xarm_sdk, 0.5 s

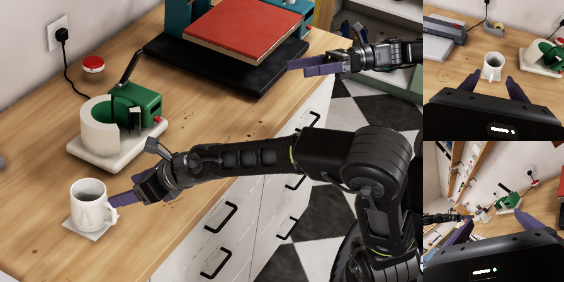R 467 -289 1084, 68 73 -7, 65 -63 -43, 110. L 589 283 1035, 73 -1 -68, 0 -100 0, 70. Camera -62 1149 2062, 36 -68 -63, -85 -51 6
right.set_servo_cartesian([466.8, -288.5, 1083.8, -99.1, -64.5, -34.4])
right.set_gripper_position(850)
left.set_servo_cartesian([589.4, 282.8, 1034.5, 179.7, -47.1, 0.0])
left.set_gripper_position(538)

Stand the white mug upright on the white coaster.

right.set_servo_cartesian([467.0, -288.3, 1083.8, -99.3, -64.5, -34.3])
left.set_servo_cartesian([584.5, 282.4, 1047.5, 179.5, -46.9, 0.1])
left.set_gripper_position(850)
